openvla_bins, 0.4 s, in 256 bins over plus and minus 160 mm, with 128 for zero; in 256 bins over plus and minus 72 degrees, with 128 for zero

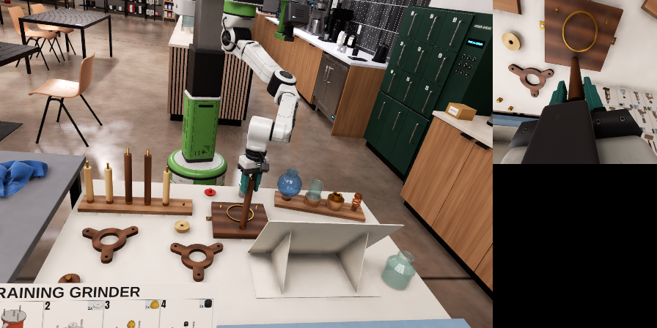R 11 84 1155, -15 87 47, 87 -12 49, 35. Base. Camera 818, 15 -87 -47

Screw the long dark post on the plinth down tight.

128 128 128 136 83 104 95 128 128 128
